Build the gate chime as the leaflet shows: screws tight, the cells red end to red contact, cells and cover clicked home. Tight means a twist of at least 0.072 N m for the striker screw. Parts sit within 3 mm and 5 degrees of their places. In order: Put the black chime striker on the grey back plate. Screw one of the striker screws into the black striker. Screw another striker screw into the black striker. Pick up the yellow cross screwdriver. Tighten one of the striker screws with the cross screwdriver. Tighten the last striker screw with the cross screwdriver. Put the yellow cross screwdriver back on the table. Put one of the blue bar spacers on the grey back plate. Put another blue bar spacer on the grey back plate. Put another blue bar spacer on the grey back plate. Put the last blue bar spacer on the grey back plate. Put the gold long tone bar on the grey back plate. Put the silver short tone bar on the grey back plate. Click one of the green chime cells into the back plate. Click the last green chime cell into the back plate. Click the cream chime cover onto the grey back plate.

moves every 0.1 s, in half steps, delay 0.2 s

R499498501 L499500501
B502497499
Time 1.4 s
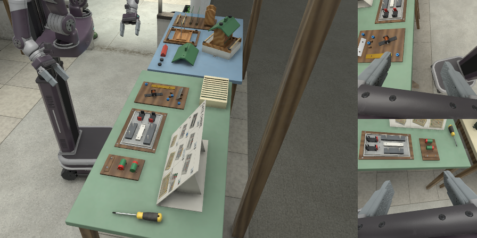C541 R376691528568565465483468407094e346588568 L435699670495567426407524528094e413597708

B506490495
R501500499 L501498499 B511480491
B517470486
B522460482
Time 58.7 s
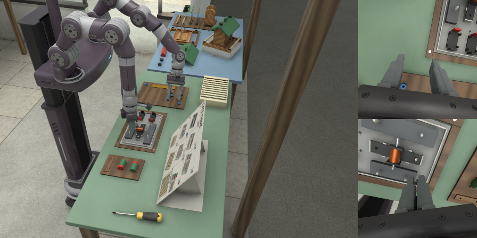C541 R454748512499600499537500407008e446621513 L507741566494591458401501516048e460642605

R511500529500392500500
R511500529501394501500
R511502529501394501500
R513502531500392500500
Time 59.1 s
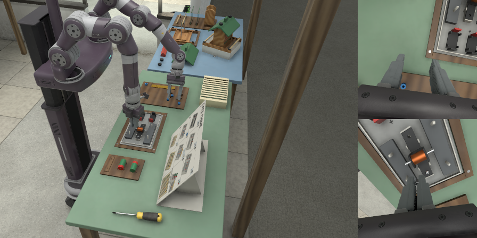C541 R456748518499600499593500462008e448622519 L507740566494591458401501516048e460642605

R514502532501392499500
R513504536501392499500
R515508540500394500500
R519520544500408500500
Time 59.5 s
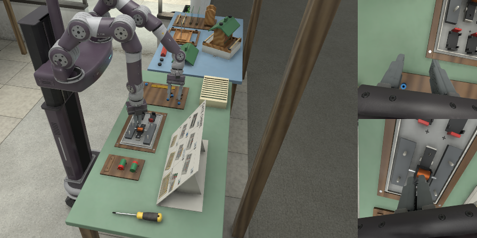C541 R459749524499600500591501540008e451622524 L507741566494591458401501516048e460642605

R521530546501426501500
R517532532500454500500
R508530512
R501520501501498499500
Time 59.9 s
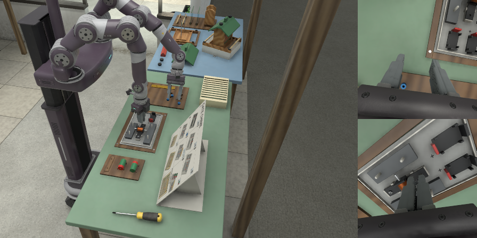C541 R463755533499600500550501587008e455627532 L507741566494591458401501516048e460642605

R499510499
hold
hold
hold
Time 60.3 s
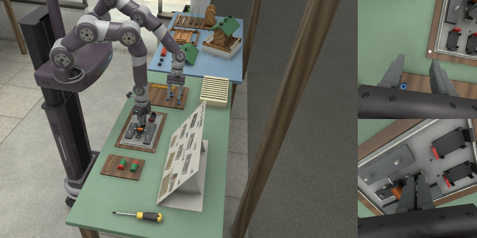C541 R464759534499600500546500589008e455632533 L507740566494590458401501516048e460642605

hold
hold
hold
hold
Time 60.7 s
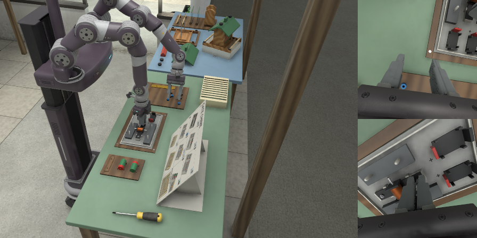C541 R464759534499600500547500588008e455632533 L507740566494590458401501516048e460642605

hold
R497502497
R497506497
R497506500499500501500
R497504500
R497506500499500499500
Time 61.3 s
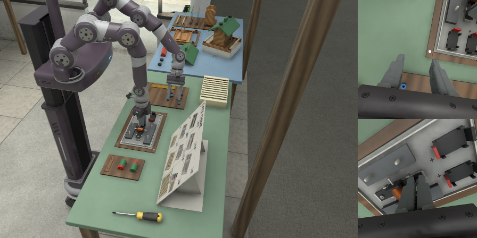C541 R464760533499600500547500588008e455633533 L507740566494590458401501516048e460642605

R497508500
R497512500
R499514499
hold
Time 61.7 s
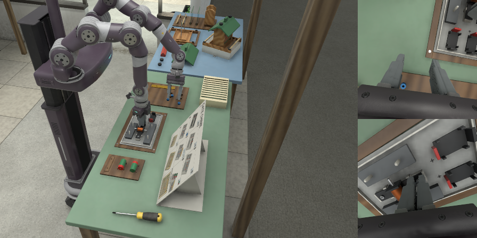C541 R464760533500600499547501588008e457633534 L506740567494590458401501516048e460642605

R499514499
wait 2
R499506499
R497500497
R499496499
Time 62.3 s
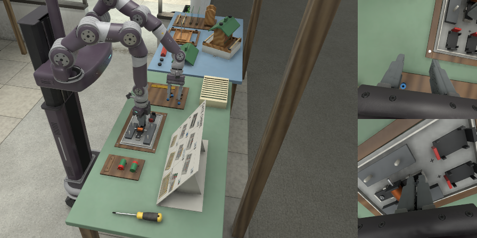C541 R464760534500600499547501588008e457633533 L506741567494590458401501516048e461642605

R497494500
hold
hold
hold
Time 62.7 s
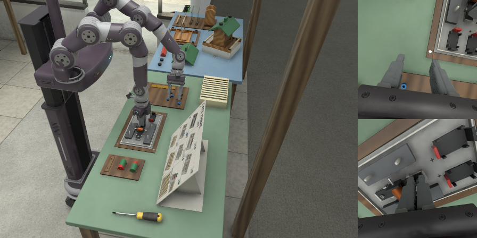C541 R464759533499600499547501588008e457632533 L507741566494590458401501516048e460642605

hold
hold
R499500501
hold
hold
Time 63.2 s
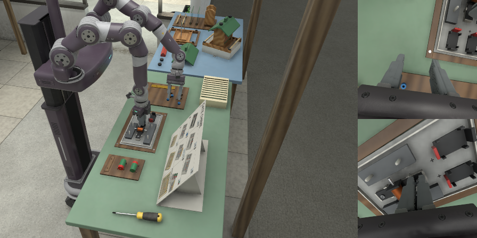C541 R464759533499600499547501588008e457632534 L507740566494590458401501516048e460642605

hold
R499500501
hold
R497502500
R497504500
R497504500
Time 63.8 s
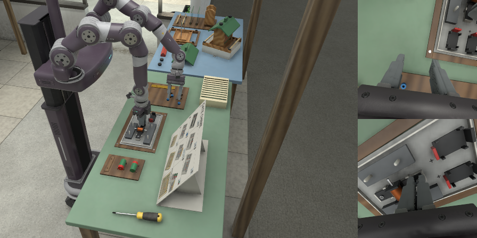C541 R464760534499600499547501588008e457633534 L507740566494590458401501516048e460642605

R497504500
R497506500
R497506500
R497504500
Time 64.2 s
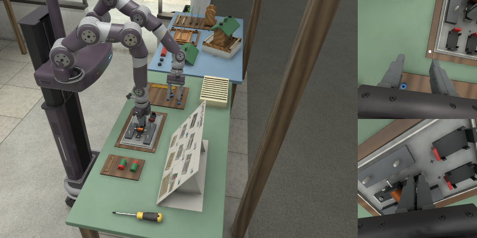C541 R464761534499600499547501588008e457634534 L507740566494590458401501516048e460642605

hold
hold
R500502500503538500500
R500502500503576500500
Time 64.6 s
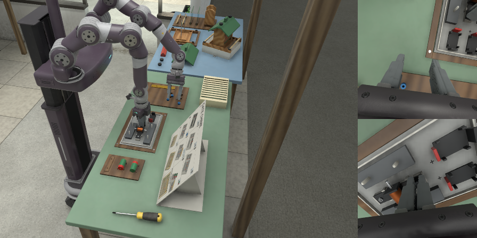C541 R464761534499600499547501588008e457634534 L507740566494590458401501516048e460642605

R499500501501602499500
R499500501500616500500
R500502500501622501500
R499502499501622501500
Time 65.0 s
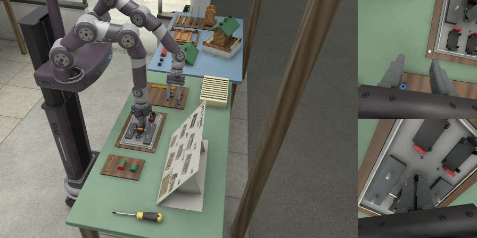C541 R464761534500600500587500549008e455635533 L507740566494590458401501516048e460642605

R499502499501622499500
R497502500500622500500
R497502500500622500500
R496502499500620500500
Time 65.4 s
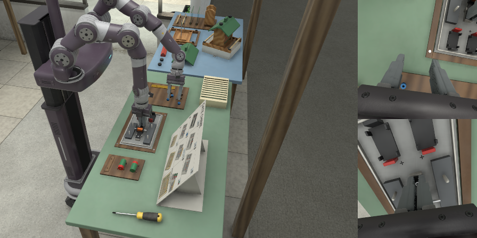C541 R464762534500600501593500462008e455635533 L507740567494590458401501516048e460642605

R496502499501620499500
R496502499503622500500
R494502500501622501500
R494502500501622501500
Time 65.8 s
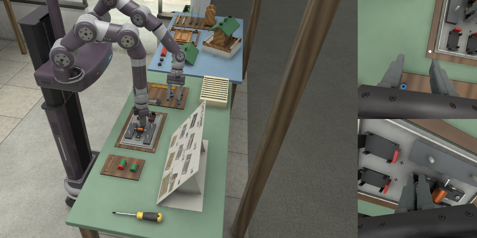C541 R464762534501600500529500404008e454635533 L507740566494590458401501516048e460642605

R496502502501622501500
R494502503501622501500
R494502503500622500500
R496502502500620500500
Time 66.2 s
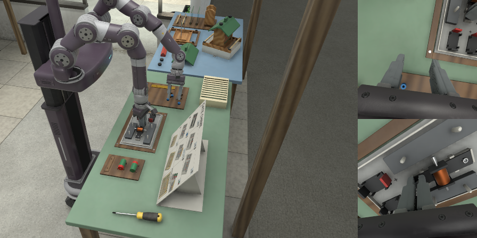C541 R464762533501600500443500418008e454635533 L507740566494591458401501516048e460642605

R496502502503620500500
R496502502503622500500
R497502503503622500500
R497502503501622499500
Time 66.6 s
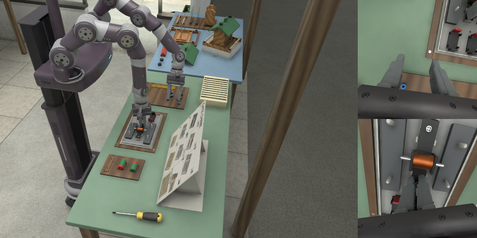C541 R464762533500600499400500493008e454635533 L507740566494591458401501516048e460642605

R497502503501622499500
R497502503503622500500
R497502503503620500500
R499502501501620501500
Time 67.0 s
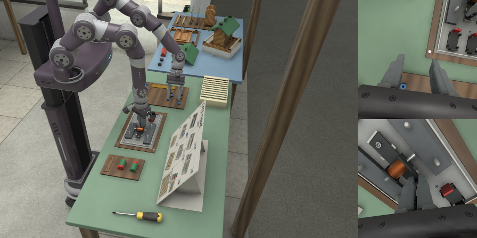C541 R464762533500600499432501573008e453635533 L506740566494590458401501516048e460642605

R499502501500622500500
R499502501501622499500
R499502501500622500500
R499502501500622500500
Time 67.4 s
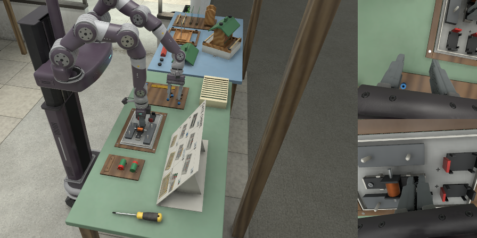C541 R464762534499600500515500599008e454635533 L507740567494590458401501516048e460642605

R499502501501622501500
R499502499503622500500e493504496
R499502499501622499500e496504496
R499502499500622500500e500504500
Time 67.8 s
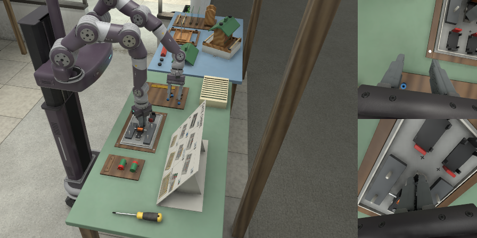C541 R464762534499600500586501550008e455635534 L507740567494590458401501516048e460642605

R499502499500620500500e501504499
R497502500501620501500
R496502499501622499500
R496502499501622499500
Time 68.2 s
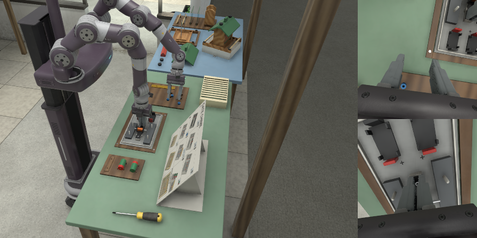C541 R464762534500600500593500464008e455635533 L507741567494590458401501516048e460642605

R496502499500622500500
R496502499501622501500
R494502500501620501500
R494502500501620501500
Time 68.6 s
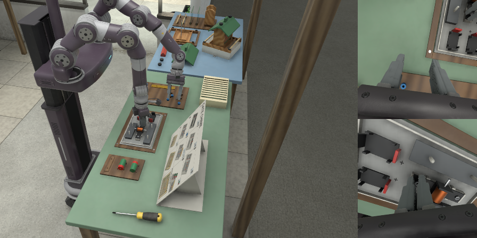C541 R464762534501600500530500405008e454635533 L507741566494590458401501516048e460642605

R494502500501622501500
R496502502501622501500
R496502502500620500500
R496502502500620500500
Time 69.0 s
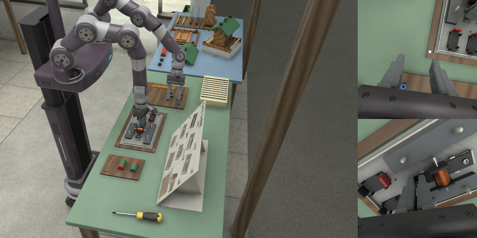C541 R464762533500600500444500417008e454635533 L507740566494591458401501516048e460642605

R496502502501622499500
R496502502503622500500
R496502502503620500500
R497502503501618501500
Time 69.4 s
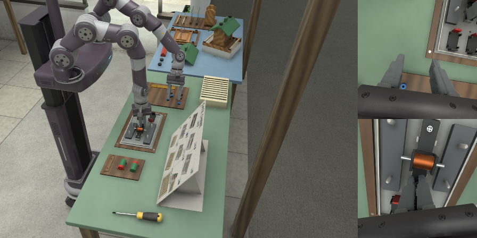C541 R464762533501600499400501491008e454635533 L507740566494591458401501516048e460642605

R497502503500610500500
R497502503501592499500
R499502501501554499500
hold
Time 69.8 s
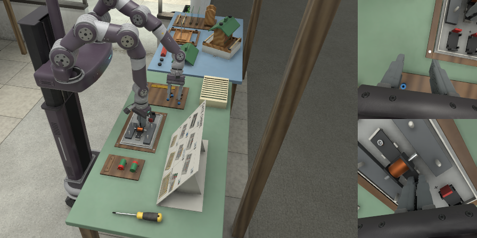C541 R464762533500600499426500568008e454635534 L507740566494590458401501516048e460642605

R499502501500504500500
hold
hold
R499502501501498499508
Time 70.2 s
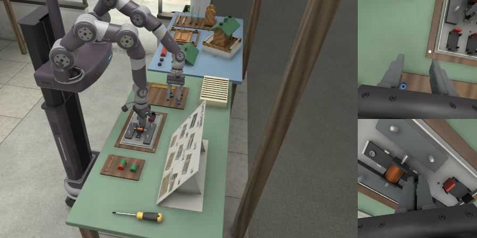C541 R464762533500600499439500579008e453635533 L507740566494590458401501516048e460642605

hold
R499502501500498500500
hold
R497498500
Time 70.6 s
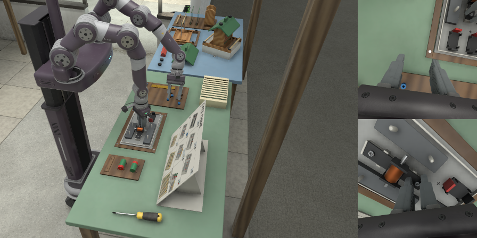C541 R464762534500600500438500579016e454636533 L507741566494590458401501516048e460642605

hold
hold
hold
R497500500500462500500
R497500500500424500500
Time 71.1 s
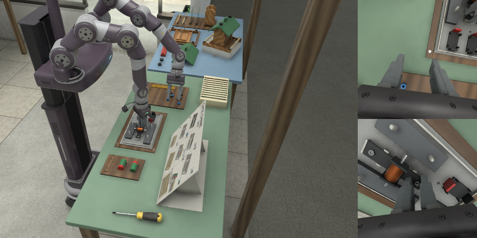C541 R464762534500600499438500579016e454636534 L507740566494590458401501516048e460642605

R499498499499398499500
R499498499499386499500
R499498501499380499500
R497500500499380501500
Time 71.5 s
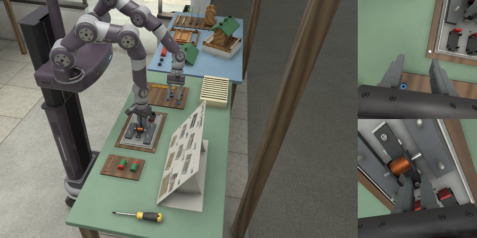C541 R464762534500600500409500542016e454636533 L507741566494590458401501516048e460642605

R500498500497380500500
R499498501499380499500
R499498501500380500500
R497498500500380500500
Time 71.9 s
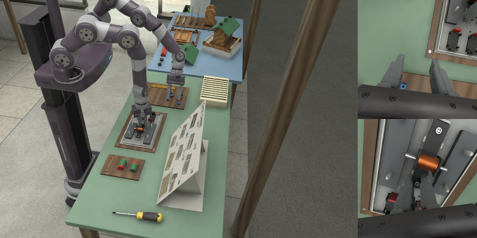C541 R464762534500600499410500455016e454636533 L507740566494590458401501516048e460642605

R497500500500380500500
R499500501499380499500
R497500500499380499500
R497498500499380499500
